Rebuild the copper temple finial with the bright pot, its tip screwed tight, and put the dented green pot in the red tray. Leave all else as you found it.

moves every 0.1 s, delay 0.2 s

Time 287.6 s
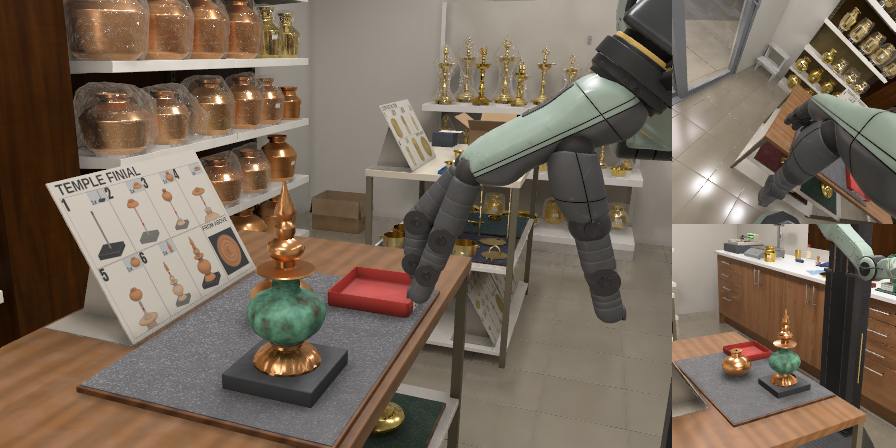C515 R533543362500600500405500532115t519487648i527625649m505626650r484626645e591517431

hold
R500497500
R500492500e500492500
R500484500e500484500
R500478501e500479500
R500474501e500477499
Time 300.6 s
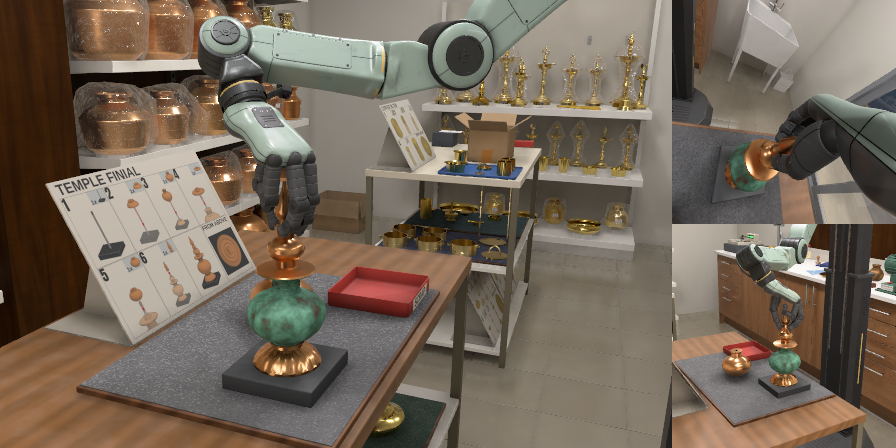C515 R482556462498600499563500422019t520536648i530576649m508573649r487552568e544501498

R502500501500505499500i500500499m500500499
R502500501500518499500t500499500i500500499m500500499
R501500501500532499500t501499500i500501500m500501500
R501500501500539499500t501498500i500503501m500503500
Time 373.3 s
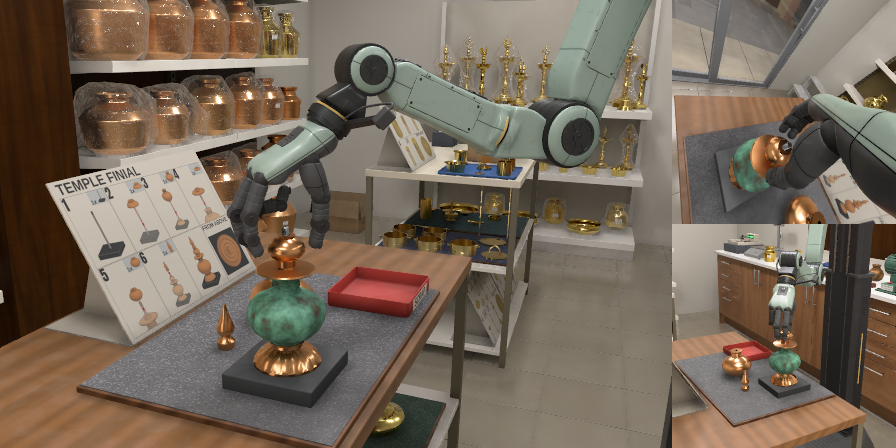C515 R482564462500600500406500466068t519513649i531600650m508600650r486548580e588530502

hold
Rt500504500i500498500m500498500
Rt500507500i500495500m500495500
Ri500495500m500495500
Rt500504500i500495500m500495500
Rt500504500i500495500m500495500
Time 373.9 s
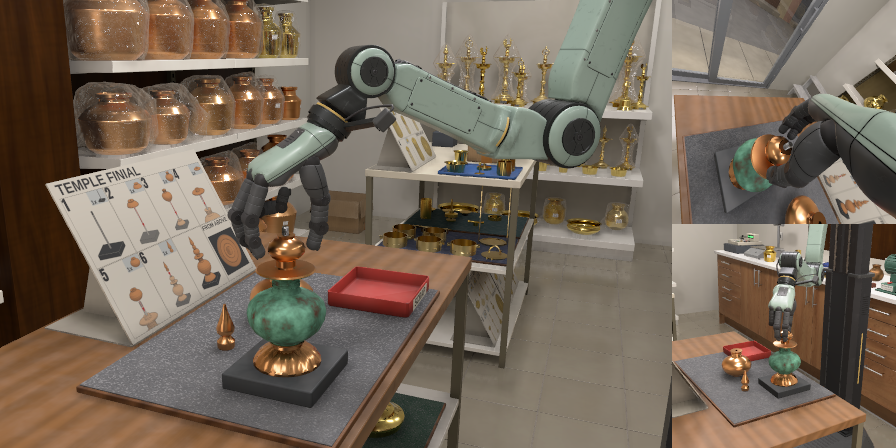C515 R482564462500600500406500466058t519518649i531596650m508595650r486548580e588530502

Ri500495500m500495500
Rt500504500i500495500m500495500
Rt500504500i500495500m500495500
Rt500499500i500499500m500498500
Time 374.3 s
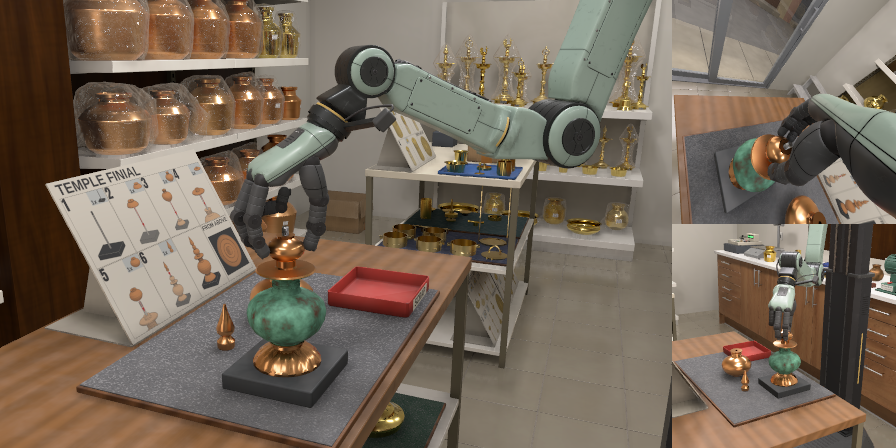C515 R482564462500600500406500466048t519522649i531589650m508589650r486548580e588530502

Rt500504499i500499500m500499499r500500499
Rt500508499i499498500m500497499r500500497
Rt501511498i499496499m500496498r500500496
R500498500r500500496
R500487500t501511499i500494499m500494499r500500497
R500474500r500500497
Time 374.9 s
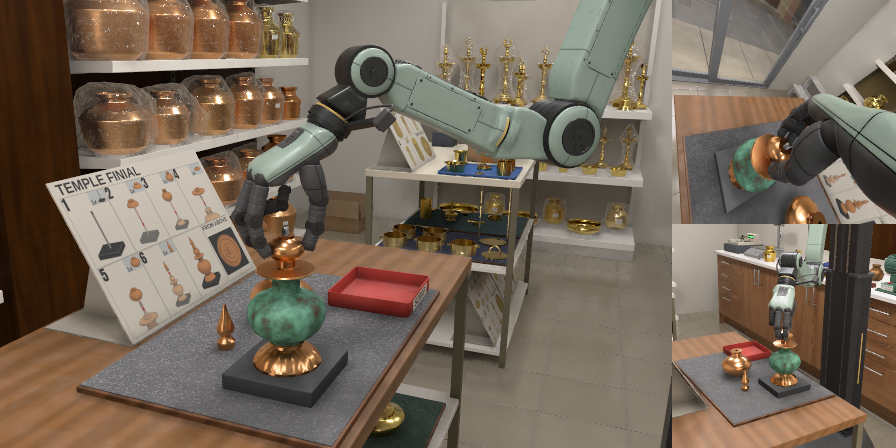C515 R482563462500600500406500466046t520523648i530589650m508588649r486548576e588530502

R500466500r500501497
R500464502r500501497
R498472511500502500500r500501497
R496486523500505499500
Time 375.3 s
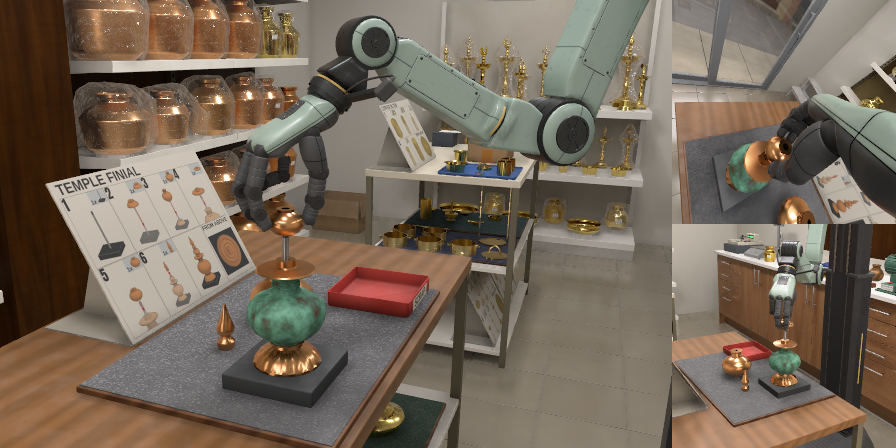C515 R482550462499600500406499466045t520523649i531588650m508588650r486549572e584529500

R493502536500507499500r500501497
R491512546500508500500
R492517550500508500500
R492518549500508500500r500502499
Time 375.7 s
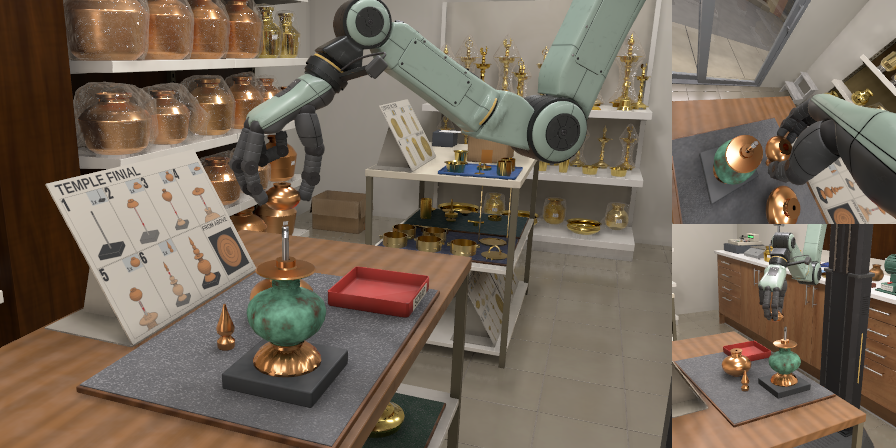C515 R479549477500600500403500475045t520523649i531588650m508588650r486550568e584529504

R492519549501508500500
R491519549501508500500
R491518549501508500500
R492519549501509501500
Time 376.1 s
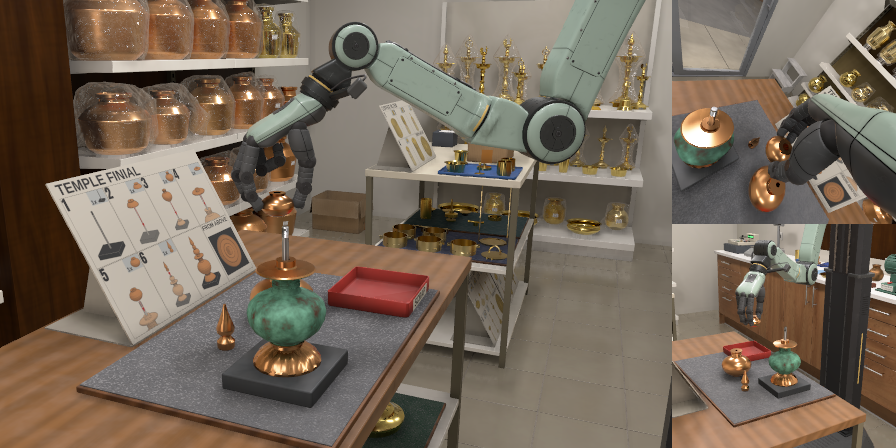C515 R476558499501600500401500487045t520523649i531588650m508588650r486552567e585530511

R492521548500509501500
R493524547500508500500
R492527544501508500500
R492531541501508501500
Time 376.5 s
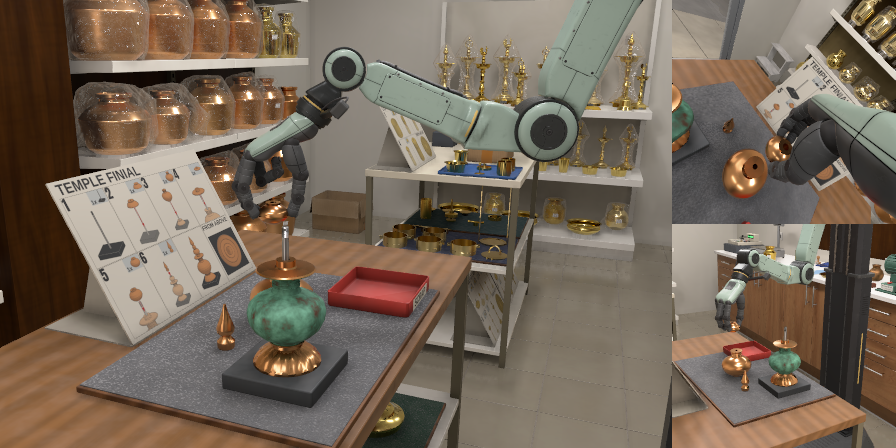C515 R472567521501600499400501500045t520523649i531588650m508588650r486552567e585530516

R493536537501508501500
R495541532501508501500
R496546525501507501500
R497549518501506501500
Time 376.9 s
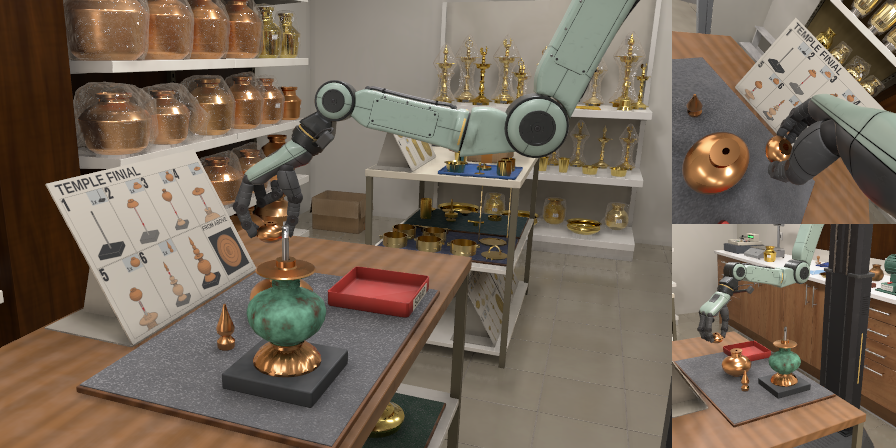C515 R469583537501600499401501512045t520523649i531588650m508588650r486552567e583529520

R498547510501505501500
R499543504501503501500
R500532500
R500519499
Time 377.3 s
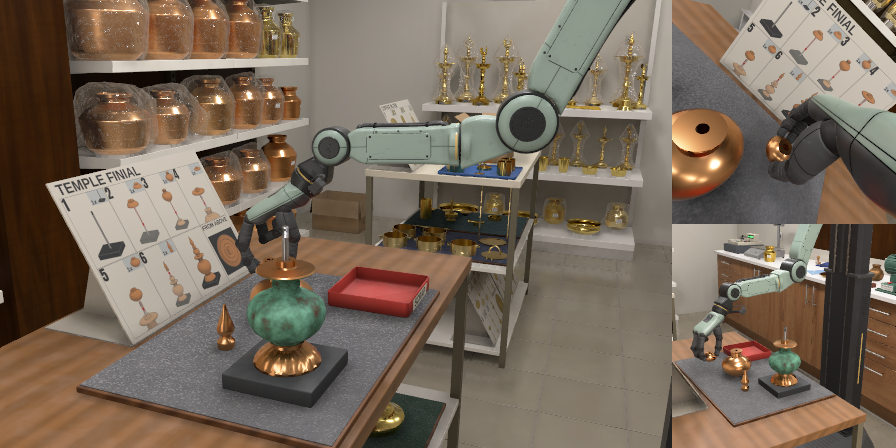C515 R468604543501600499402501519045t520523649i531588650m508588650r486552567e580527522

R500508499
hold
hold
Rt500505499i500498500m500497499
